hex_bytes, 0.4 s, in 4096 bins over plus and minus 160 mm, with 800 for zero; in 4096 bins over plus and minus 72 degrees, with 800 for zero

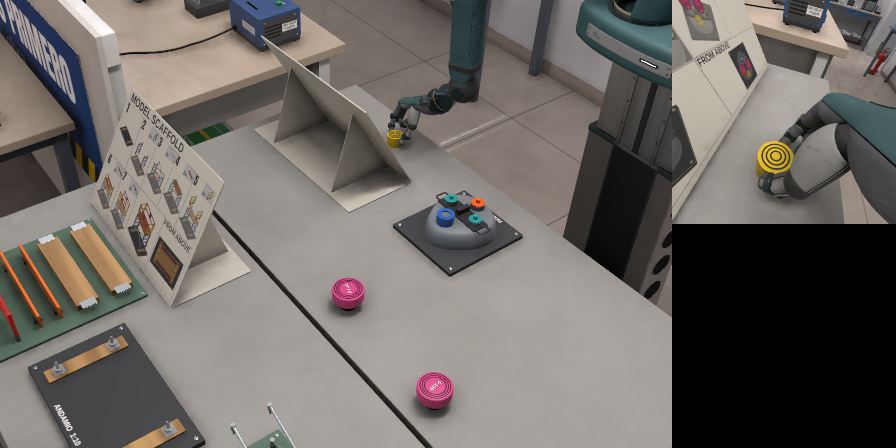R 161 1242 1778, -42 88 -20, -44 -1 90, 23, tips 15 19 125, 15 71 126, 7 43 74. Base. Camera 1269, 0 66 75, 100 0 0

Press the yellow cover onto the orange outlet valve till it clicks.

800800800800800800F118319DC73484B65072780B7FF7C6800800800
